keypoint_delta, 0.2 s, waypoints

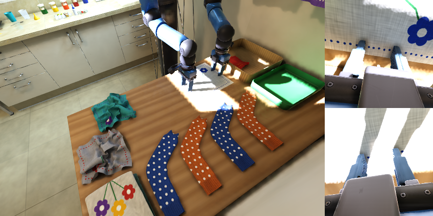R 85 588 634, 0 100 0, 51 0 -86, 49. L 275 588 746, 0 100 0, -51 0 86, 48. Base. Camera 601, -7 77 63, 100 8 0

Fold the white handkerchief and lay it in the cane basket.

R500502500502500497497500504 L500501500503501497498500504
